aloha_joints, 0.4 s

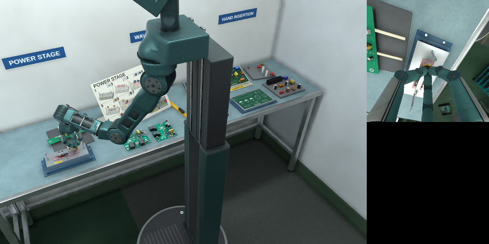R joints 39 27 80 -32 -84 -126, 423 -346 99, 0 1 -100, 9 100 1, 4, tips 0 -10 153, 9 5 152, -9 5 152. Torso joints 741. Base. Camera 376 921 1145, -31 -72 -62, -92 40 -1
[0.673, 0.473, 1.392, -0.561, -1.462, -2.204, 0.03, 0.000, -0.010, 0.153, 0.009, 0.005, 0.152, -0.009, 0.005, 0.152, 0.741, 0.000, 0.000, 0.000]

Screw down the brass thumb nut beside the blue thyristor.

[0.752, 0.388, 1.516, -0.182, -1.232, -2.871, 0.03, 0.000, -0.010, 0.153, 0.009, 0.006, 0.153, -0.009, 0.005, 0.152, 0.741, 0.000, 0.000, 0.000]
